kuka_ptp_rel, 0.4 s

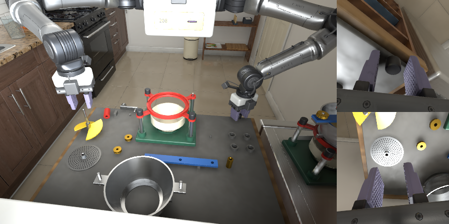R joints 94 48 -105 101 -90 78 -142, 530 -257 198, 0 0 -100, -26 97 0, 34. L joints 78 62 -124 130 54 -62 109, 307 281 26, 0 -1 -100, -50 87 0, 40. Torso joints 417. Base. Camera 1001 64 549, -79 -9 -61, -12 99 0

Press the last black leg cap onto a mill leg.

L: GRIP(0.0)
